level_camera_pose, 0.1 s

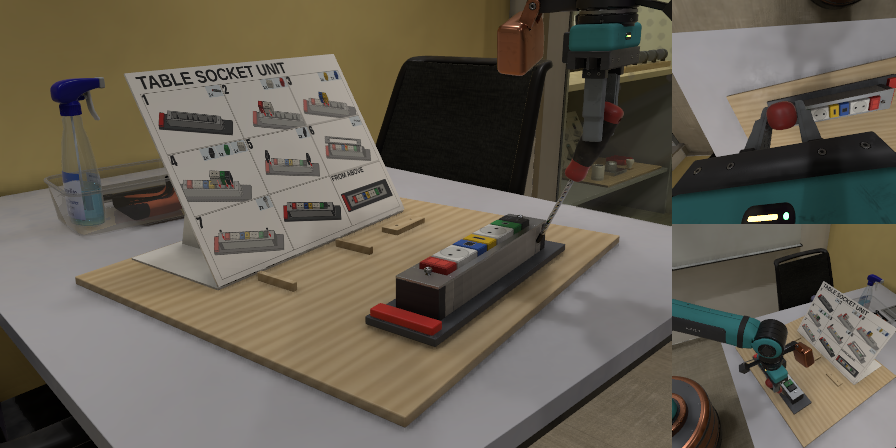R 312 135 771, 1 100 -1, -64 0 -77, 32. Camera 335, -1 30 95, 100 3 0
R578534443501600499436500423032

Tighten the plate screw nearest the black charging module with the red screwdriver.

R571531449500600500436500423000
